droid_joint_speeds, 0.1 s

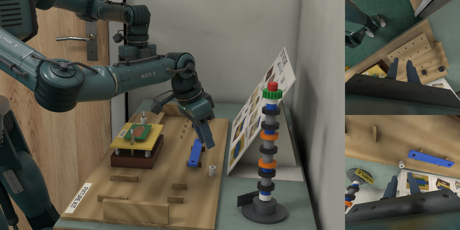R joints 61 14 -69 69 51 -71 22, 593 -28 106, 32 18 -93, -49 87 0, 28. L joints 42 69 -52 124 73 -92 4, 356 298 156, 0 0 -100, 71 70 0, 23. Torso joints 448. Base. Camera 669 -1205 557, -13 94 -31, 99 14 1

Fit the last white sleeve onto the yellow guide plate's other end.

[-0.09, -0.22, -0.03, -0.51, -0.05, 0.30, -0.21, 0.74, 0.00, 0.01, 0.00, 0.00, 0.00, 0.00, 0.00, 0.79, 0.000, 0.000, 0.000, 0.00]
